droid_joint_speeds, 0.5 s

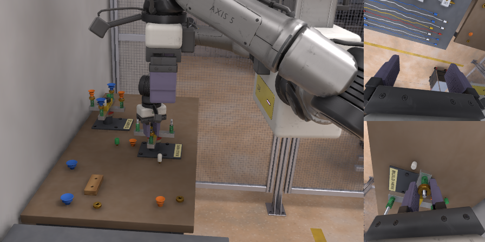R joints 89 51 -116 119 -104 67 -43, 420 -236 982, 0 1 -100, 91 42 0, 25. L joints 153 72 -122 106 116 -112 34, 380 440 1387, 0 0 -100, 0 -100 0, 94. Torso joints 447. Base. Camera 379 1058 1592, -5 -92 -40, -100 4 4

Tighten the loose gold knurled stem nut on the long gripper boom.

[-0.13, 0.04, 0.18, 0.00, -0.01, 0.12, 2.17, 1.00, 0.01, -0.01, 0.00, -0.01, 0.01, -0.01, 0.00, 0.00, -0.006, 0.000, 0.000, 0.000]
